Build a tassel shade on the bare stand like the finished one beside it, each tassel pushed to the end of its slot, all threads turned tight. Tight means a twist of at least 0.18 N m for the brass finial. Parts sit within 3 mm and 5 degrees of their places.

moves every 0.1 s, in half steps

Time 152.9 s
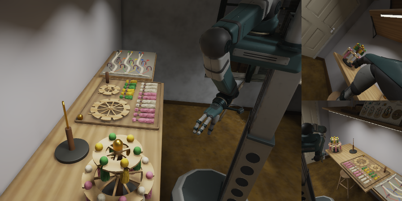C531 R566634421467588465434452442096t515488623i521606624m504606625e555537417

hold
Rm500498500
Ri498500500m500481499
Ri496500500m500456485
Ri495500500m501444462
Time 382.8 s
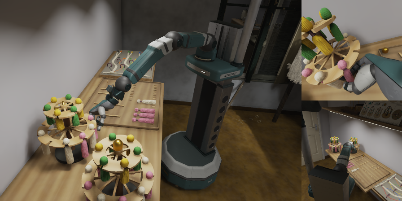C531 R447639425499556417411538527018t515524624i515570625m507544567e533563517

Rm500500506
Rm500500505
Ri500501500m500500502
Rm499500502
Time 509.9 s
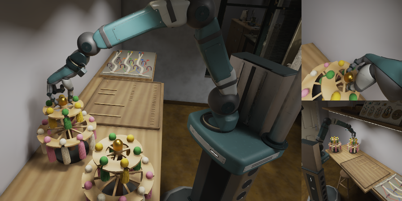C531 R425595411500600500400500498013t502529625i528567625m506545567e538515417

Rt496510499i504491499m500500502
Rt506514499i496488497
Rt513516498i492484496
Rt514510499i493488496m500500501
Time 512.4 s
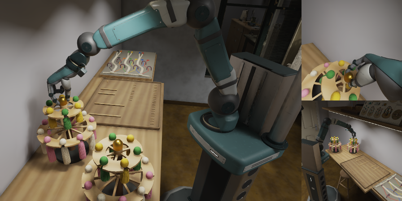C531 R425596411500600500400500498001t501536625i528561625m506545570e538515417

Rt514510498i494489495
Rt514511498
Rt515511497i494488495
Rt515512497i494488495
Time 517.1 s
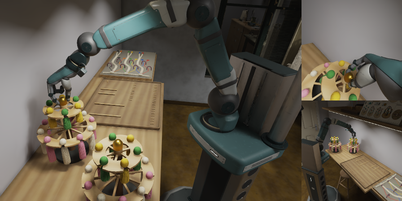C531 R425596411500600500400500498002t501536624i527561625m506545570e538515417

Rt501501500i502499499
Rt498496500i504503500
Rt500495500i501505500
Rt506492500i496507500
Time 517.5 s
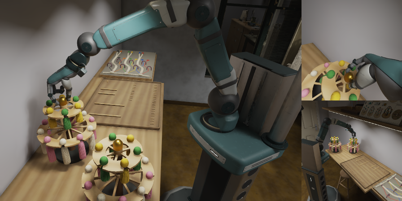C531 R425596411500600500400500498006t499533624i530564625m506545570e538515417

Rt512492500i490507500
Rt514494500i487506500
Rt499501500i501499500
Rt502498500i497500500m500499503
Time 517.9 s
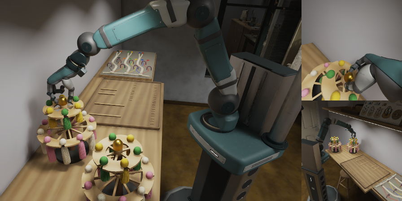C531 R425596411500600500400500498016t511526624i520571625m506545570e538515417

Rt504497500i496500500m500499504
hold
R500496500t504495500i496503500
R500486500t502496500
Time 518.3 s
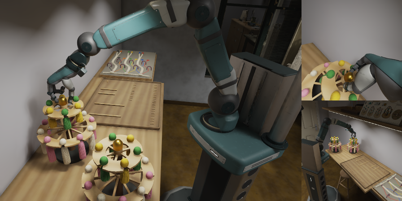C531 R425595411500600500400500498019t514523624i516571625m506544574e538515417

R502472506
R508456514500502500500
R520458538500508500500
R534474568500514500500
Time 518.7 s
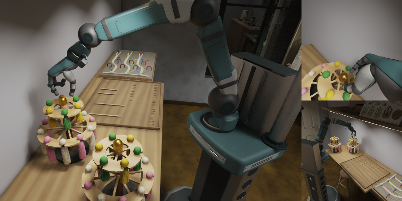C531 R427588415500600500400500500023t515520624i515573625m506544574e541513418

R548490590500518500500
R556500598500520500500
R562504598500520500500
R566506598500522500500
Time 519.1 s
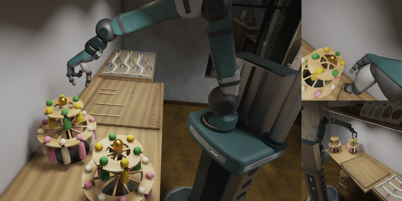C531 R438587433500600500401500514023t515520624i515573625m506544574e551510421

R570504594500522498500
R576504592500522498500
R582506588502522498500
R586506584502522500500
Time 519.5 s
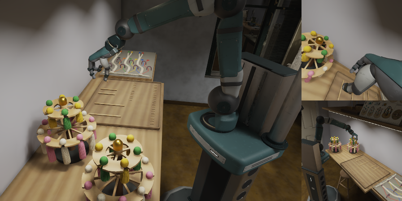C531 R453588451500600499405500530023t515520624i515573625m506544574e562507422

R576504572502520500500
R562504556500516498500
R540504536500510498500
R518502518
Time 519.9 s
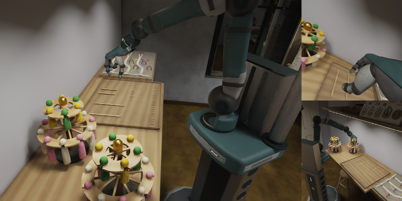C531 R466589462500600500409500541023t515520624i515573625m506544574e570506421

hold
hold
hold
hold
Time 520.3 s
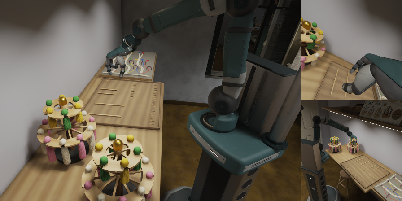C531 R466589463500600500409500541023t515520624i515573625m506544574e570506421

hold
hold
hold
hold
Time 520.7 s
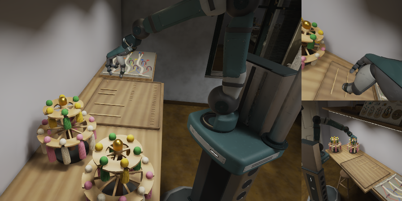C531 R466589463500600500409500541023t515520624i515573625m506544574e570506421

hold
hold
hold
hold
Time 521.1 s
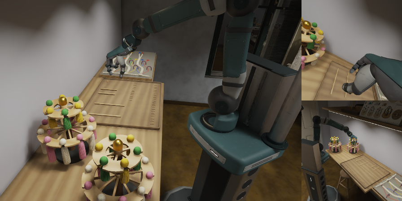C531 R466589463500600500409500541023t515520624i515573625m506544574e570506421

done
